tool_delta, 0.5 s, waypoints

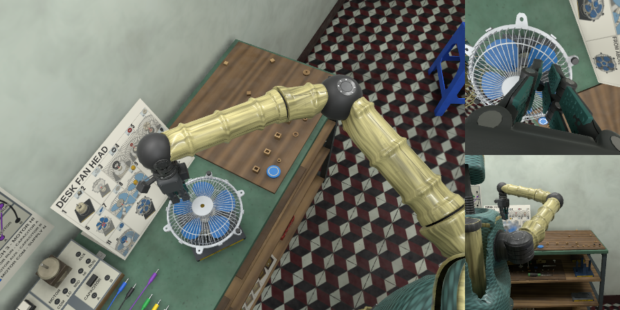R -255 981 476, 1 100 0, -24 0 97, 12. Base. Camera 1201, -9 85 52, 99 11 0

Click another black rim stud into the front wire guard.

R583444517499501480488 B500500500
